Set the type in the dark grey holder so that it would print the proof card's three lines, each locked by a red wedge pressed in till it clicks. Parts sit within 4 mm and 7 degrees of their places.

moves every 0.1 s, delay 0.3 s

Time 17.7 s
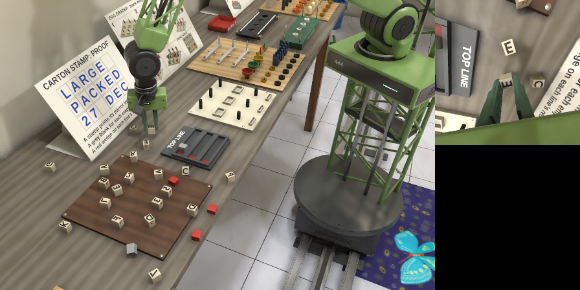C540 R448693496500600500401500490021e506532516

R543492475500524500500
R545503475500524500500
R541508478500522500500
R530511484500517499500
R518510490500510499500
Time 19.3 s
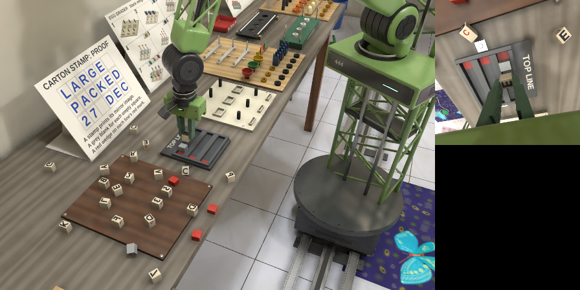C540 R476692480500600499409500542021e519524503

R500509499
R500506499
R500503500
hold
hold
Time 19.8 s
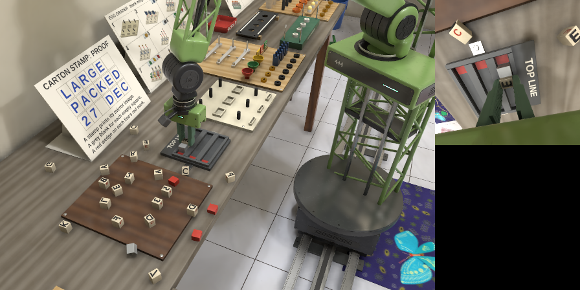C540 R476697480500600499409500542021e517528501

hold
R500500500499500500510
R500500500499500500509
hold
hold
hold
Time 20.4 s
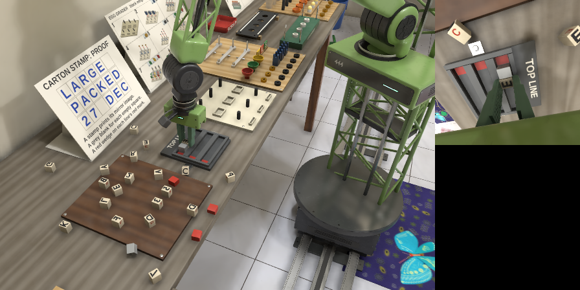C540 R476698480500600499409500542024e516528501

hold
R500494500
R500487499
R496479499500503500500
R490477498500509500500
R476481495500520500500
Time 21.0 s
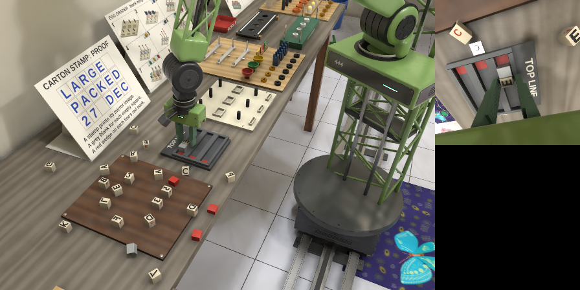C540 R476696480500600498409500542030e517528502

R464487491500531499500
R455493489500539499500
R451495488500542500500
R451496487500542500500
R451498488500542500500
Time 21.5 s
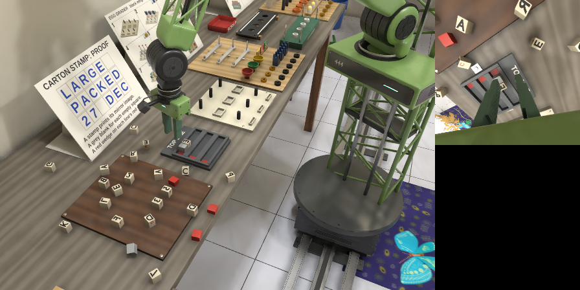C540 R461687476500600499436501576030e517526504

R452499488500542500500
R452500488500541500500
R452501489500541500500
R452500489500541500500
R452501489500541500500
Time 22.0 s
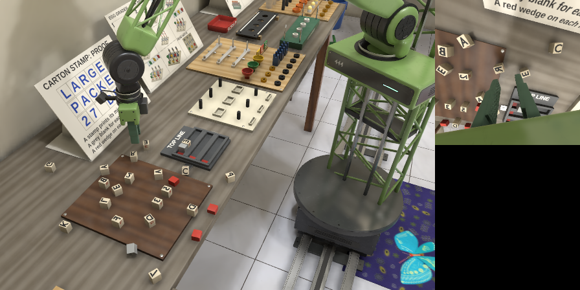C540 R436685469500600499508501600030e508538503

R452502488500541501500
R453502488500542501500
R453503488500542500500
R452506488500541500500
R453509488500540501500
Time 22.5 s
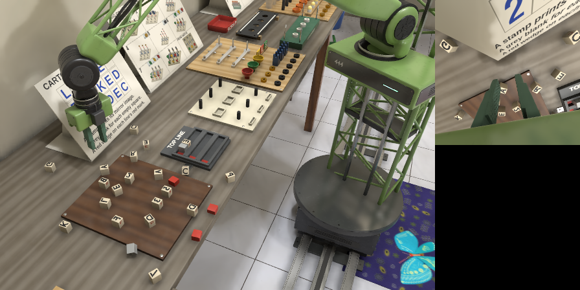C540 R410685463500600500575500567030e497556502

R456511489500538501500
R459512490500536501500
R467513492500529501500
R476510494500520501500
R487506497500511500500
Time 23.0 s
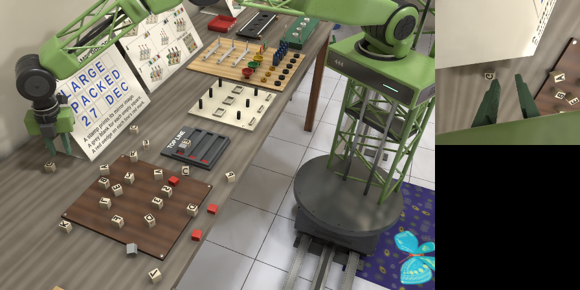C540 R389689457501600500600499507030e488579499

hold
hold
hold
hold
hold
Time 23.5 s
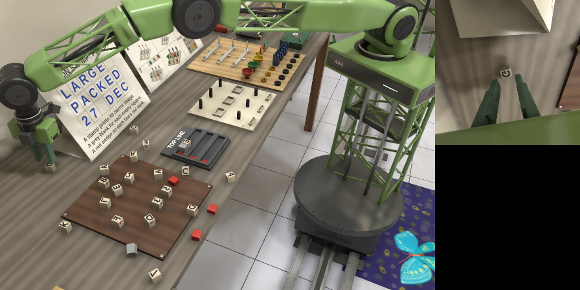C540 R380692455501600500598500481030e482598498

hold
R499504500
R499509501
R499516502
R499519502
R499517501
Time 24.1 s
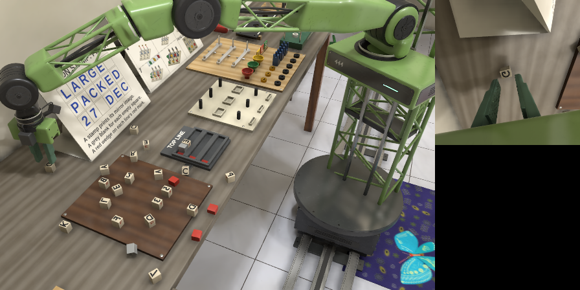C540 R380694455500600500598500481030e482599498

R500511500
hold
R500502500
R500501500
R500501500500500501481
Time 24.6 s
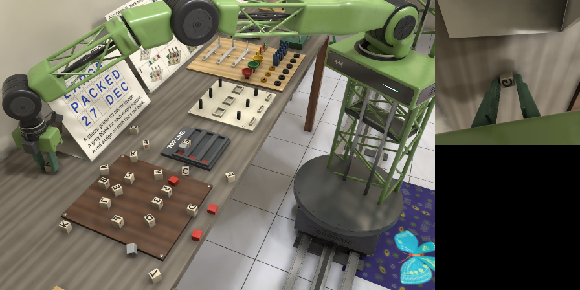C540 R379701456500600500598500481030e481604498

hold
hold
hold
hold
hold
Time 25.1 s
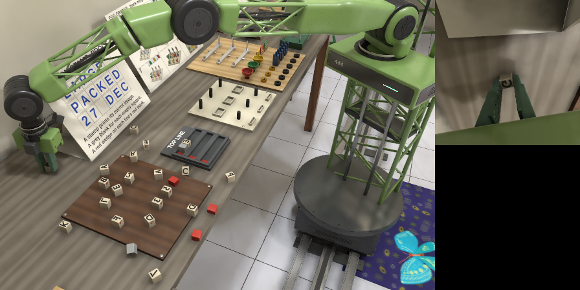C540 R379701456500600500598501481021e481603498

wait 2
R500494500
R501487500
R505476501500497500500
R510470502500492500500
R521471506500482499500
R531476509500473499500
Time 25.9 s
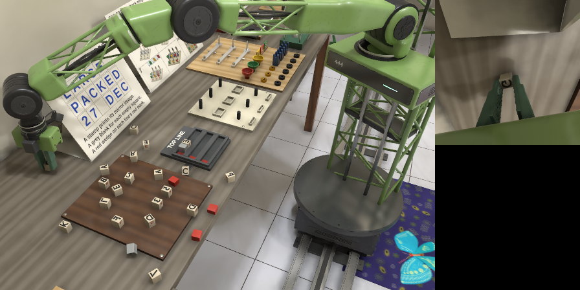C540 R380699456500600500598501481021e482601498

R539481511500467500500
R545485513500463500500
R549491514500460499500
R549494514500459499500
R549496514500459499500
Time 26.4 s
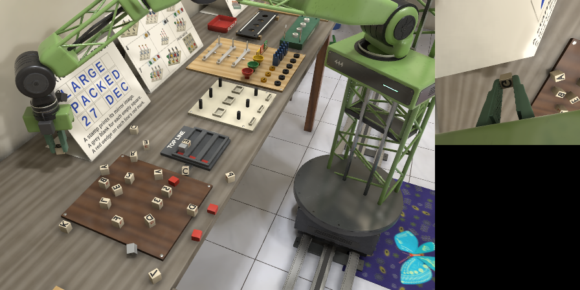C540 R395685460499600500597501525021e491567501

R549498514501459499500
R549500514501458499500
R549500513500458500500
R549499513500459500500
R550499513500459499500
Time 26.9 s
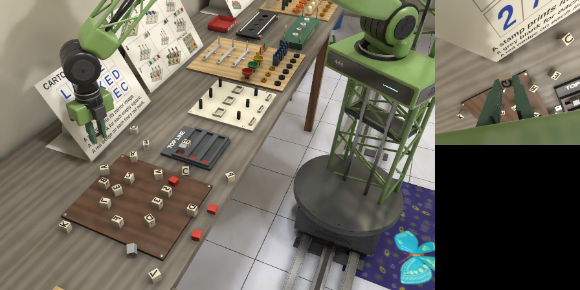C540 R418683467499600500559501581021e501547504

R549501513501459499500
R549503514501458499500
R550504514500457499500
R551506514500457499500
R551510514500457500500
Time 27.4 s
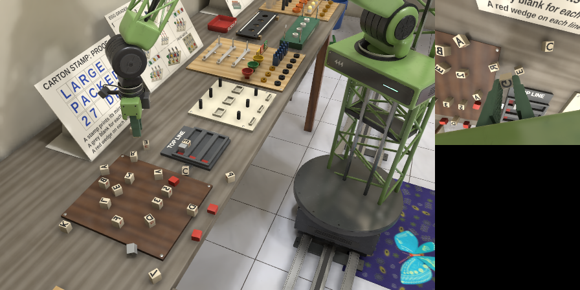C540 R444683475499600500486500599021e512531506

R549514514500459500500
R538514511501467499500
R526511507501478499500
R513507503500489499500
hold
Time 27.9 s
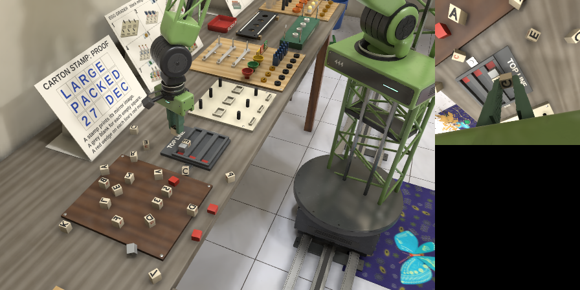C540 R471687482499600499420500560021e520522506

hold
R500500500
hold
hold
hold
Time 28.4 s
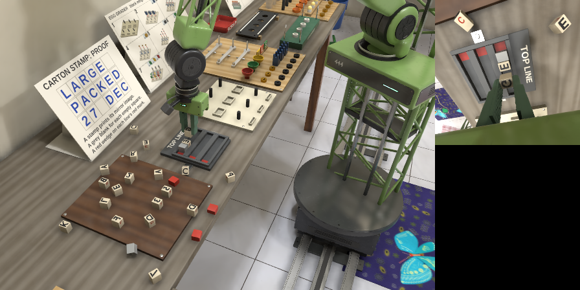C540 R478690484500600500409501542021e520522506

R500502500499500501500
R500505500
R500509500498500501500
R499512499498500501500
R499513499
R499512498
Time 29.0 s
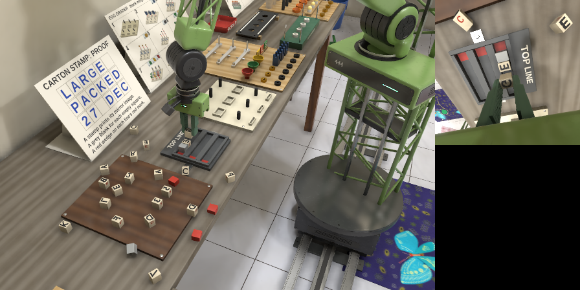C540 R478692484499600498410500543021e519523506

R500509499
R500506500
R500503500
hold
hold
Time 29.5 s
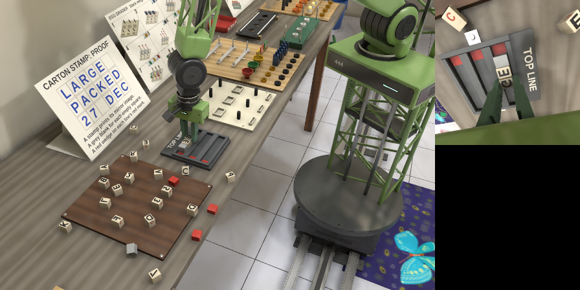C540 R478698484499600497409500542021e516527504

R500500500500500500510
R500500500500500500509
hold
hold
hold
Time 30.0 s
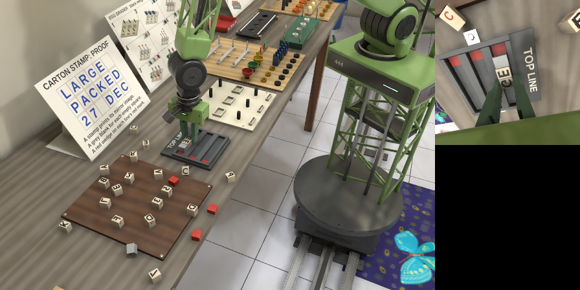C540 R478698484499600497409500542027e516527504

hold
R500494500
R499488499
R495479498500503500500
R488476495500508500500
R474480489500518499500
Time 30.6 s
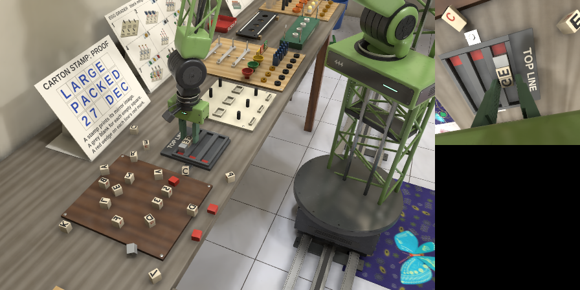C540 R478696484499600497409500542030e517525505

R460488482500528498500
R450497478501535498500
R447499477501538499500
R446503477501538500500
R447506477501537500500
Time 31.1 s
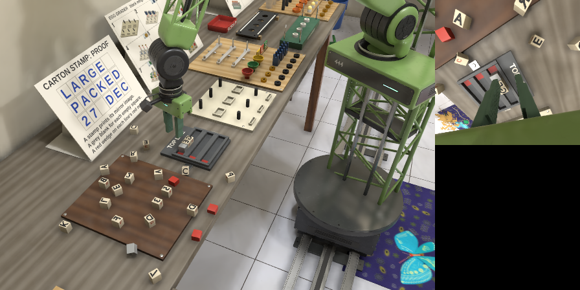C540 R462687477500600498432501574030e517526505

R458507482501530500500
R471506488500520500500
R485504494500511501500
hold
hold
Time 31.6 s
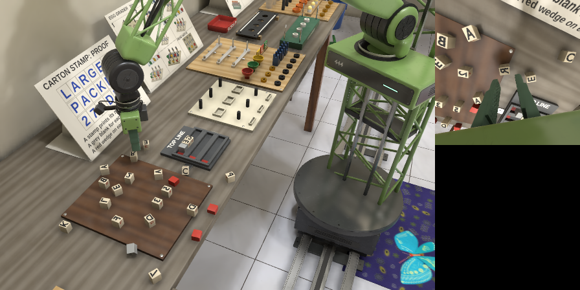C540 R439689467500600500481500598030e508539501

R500499500
hold
hold
hold
R500504500500501500500
R500509500
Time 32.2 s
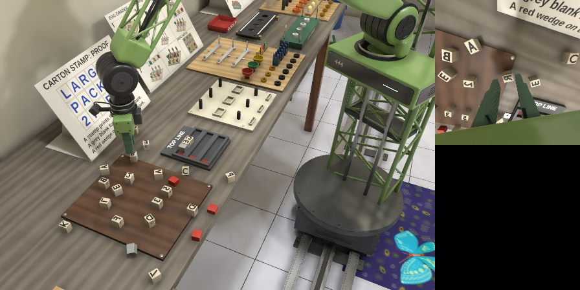C540 R437690466500600500487500599030e507541500

R500515500500501500500
R500518500500502500500
R500517500
R500512500
R500505500
hold
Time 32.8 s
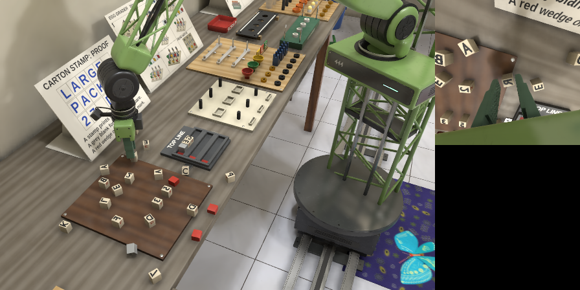C540 R437695466500600500490500599030e505545499

R500500500500500500481
hold
hold
hold
hold
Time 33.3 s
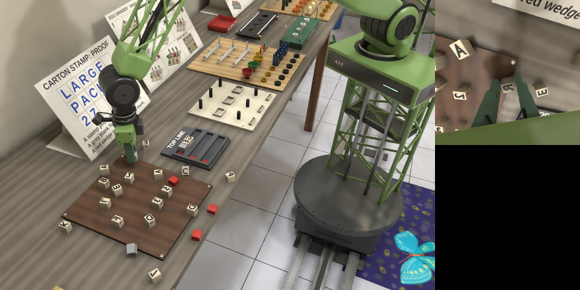C540 R437699466500600500490500600022e504547498

hold
R500495500
R500488500
R502478501500503500500
R505473503500508500500
R514475507500519500500
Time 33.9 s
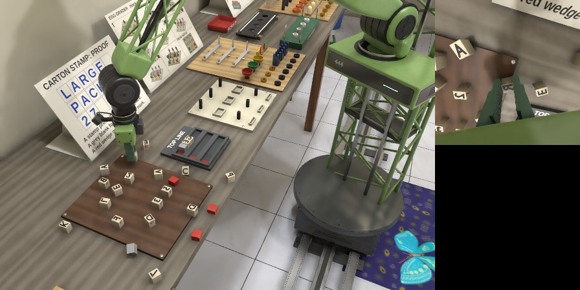C540 R437698466500600500490500600021e504547498

R522481511500529499500
R527487514500536499500
R528492515500540500500
R530496515500542500500
R530497515500542499500
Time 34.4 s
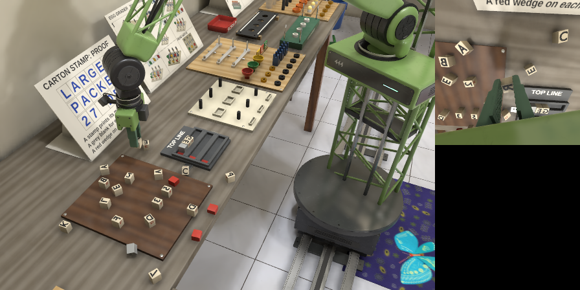C540 R444686469500600500523500597021e512533503

R530499516500542499500
R530500516501542500500
R530501515501541500500
R529502515500541500500
R529504515500542499500
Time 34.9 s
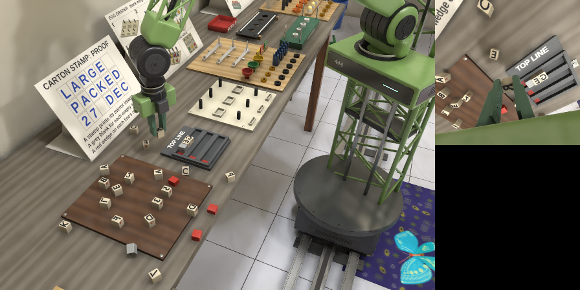C540 R458684477500600500580500560021e517525506

R530509515500542499500
R528512514500538500500
R521512511500529500500
R513509507500518499500
R505505503500509499500
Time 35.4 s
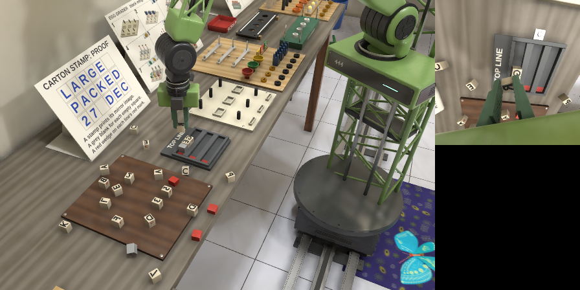C540 R475687486500600500598500480021e521520508

hold
R500500500
hold
hold
R500502500
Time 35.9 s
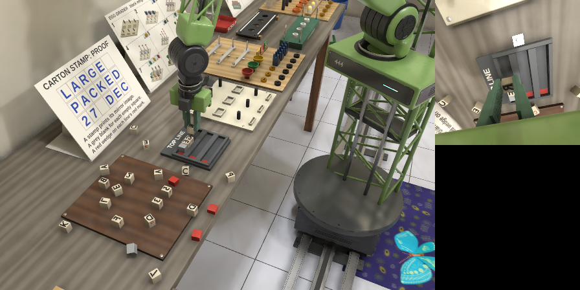C540 R480690489500600500591499458021e520520508

R500505500
R500509500
R500512500
R499514499
R499513499
R500509499500500501500
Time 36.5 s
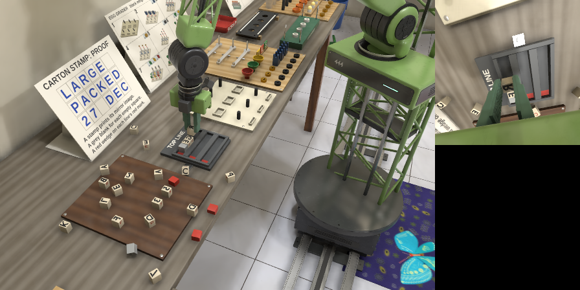C540 R480693489501600500591499458021e518523507

R500506500
hold
R500501500
hold
hold
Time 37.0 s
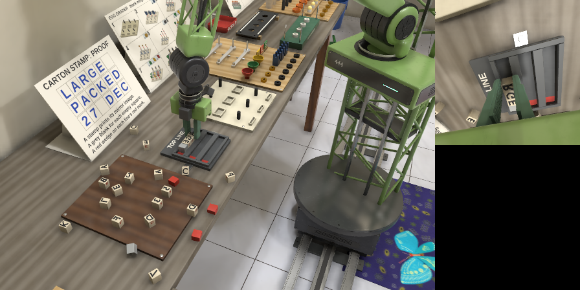C540 R480698488500600500591500458021e516526506

R500500500500500500510
R500500500500500500509
hold
hold
hold
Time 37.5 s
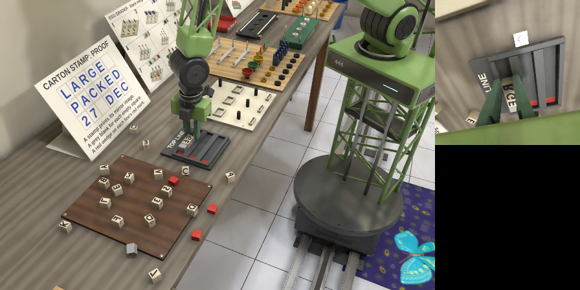C540 R480698488500600500591500458030e516526506

hold
R500494500
R499487499
R497479495500498500500
R493476488500495500500
R486481474500489500500
R478489460500483500500
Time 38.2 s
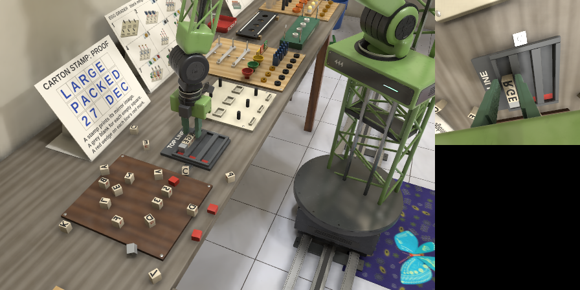C540 R479693487500600500591500459030e518523506

R472496450501479500500
R470499446500477500500
R469503445500477500500
R471507449500479500500
R479507461499484500500
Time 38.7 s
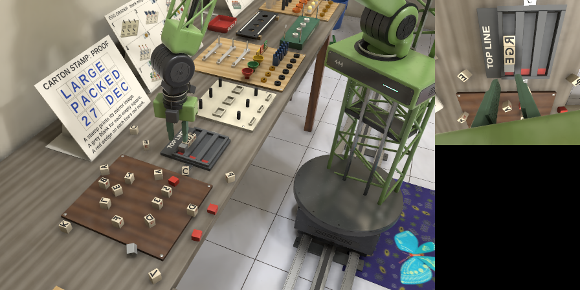C540 R469687469500600501599500485030e521524500

R487506475499489500500
R493503489
hold
hold
hold
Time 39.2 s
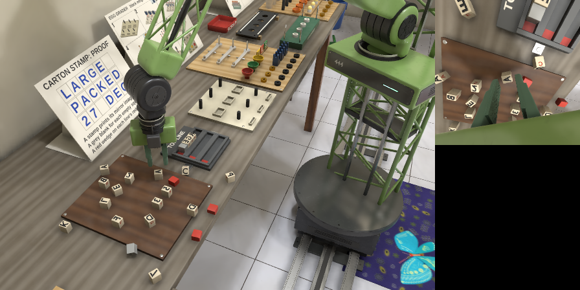C540 R458690449501600500599499515030e518536487

hold
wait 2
R500504500
R500509500500501500500
R500515500500502500500
R501518500
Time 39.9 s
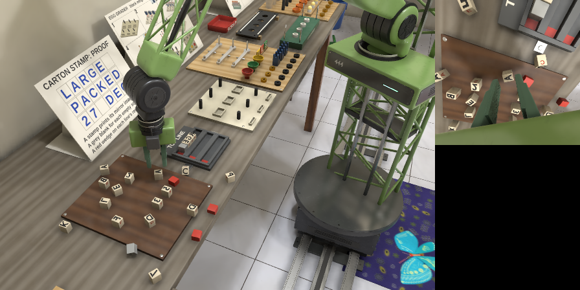C540 R458690448500600500599500514030e518537487

R501517500
R500512500
R500505500
R500501500
R500500500500500500481
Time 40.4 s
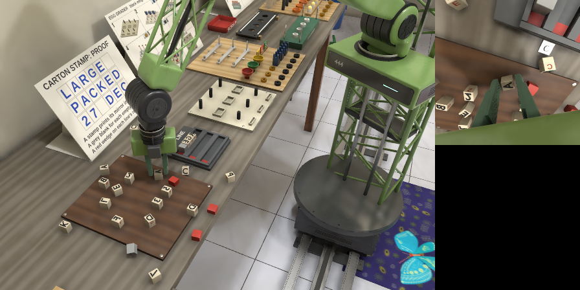C540 R458698448500600500599500513030e515541485

hold
hold
hold
hold
hold
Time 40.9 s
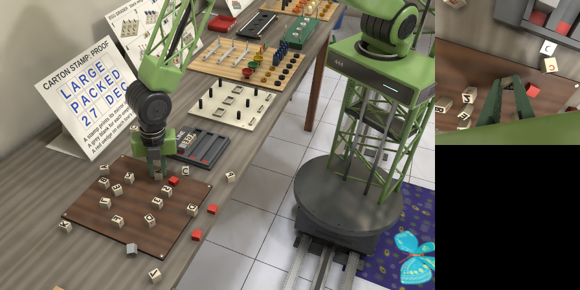C540 R458699448500600500599500513021e515542485

R500494500
R500488500
R502479503500501500500
R504474508500503500500
R511473520500507500500
R517478532500512500500
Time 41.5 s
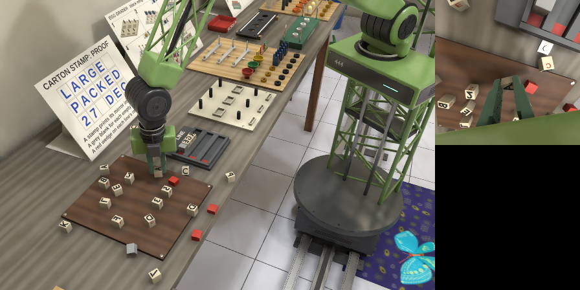C540 R458694449500600500599500512021e517538486

R523486543500516500500
R527492549501518500500
R529497552501518500500
R529502552500518499500
R527508549500518499500
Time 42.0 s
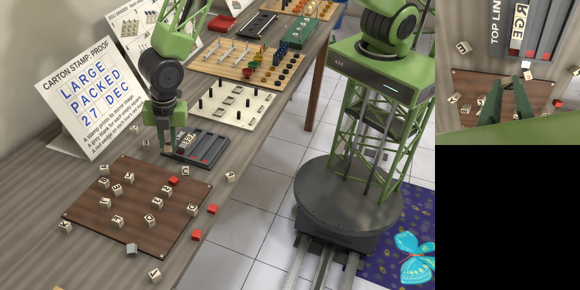C540 R466684464499600500600501493021e521527495

R524513544501516499500
R517513532501512500500
R510512519500507500500
R505507509500503500500
hold
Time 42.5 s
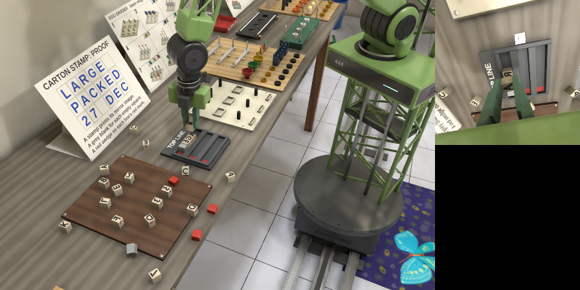C540 R481688491500600500592500461021e521519509

hold
hold
hold
R500502500
R500505499
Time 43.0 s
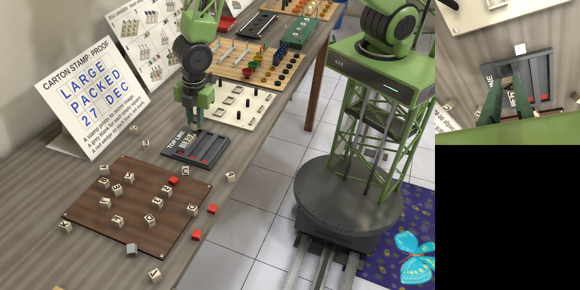C540 R482690493500600500591500458021e520519510

R500509499
R500512499
R499513499
R499513499
R500509499
R500506500
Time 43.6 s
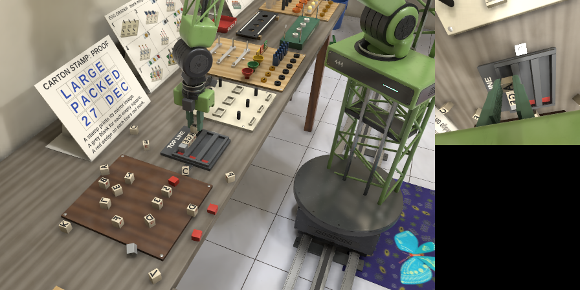C540 R482694492500600500591500458021e517523509

hold
hold
hold
R500500500500501500510
R500500500500500500509
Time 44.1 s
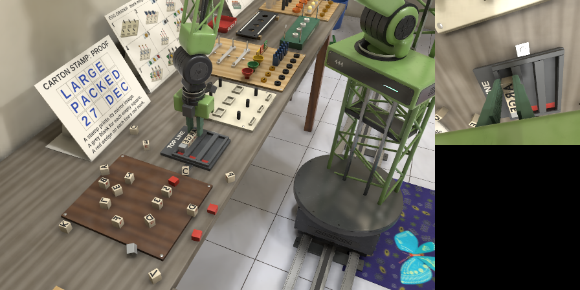C540 R481698492500600500591500458021e516525508

hold
hold
hold
hold
R500495500
